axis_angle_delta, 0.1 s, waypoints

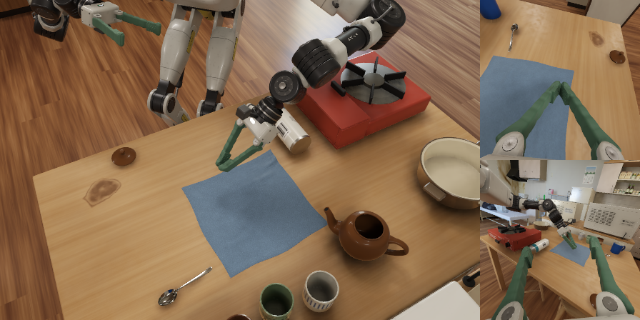R 413 40 997, 27 96 -7, 92 -24 30, 124. L 625 339 808, 52 -48 -70, -68 -74 0, 0. Camera 1180 557 1559, -60 -19 -78, -30 95 0

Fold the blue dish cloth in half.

right position: 0.0 0.0 0.0
left position: -0.7 0.7 -0.3; rotation: 0.89 0.40 0.21 0.6; gripper: 1.0
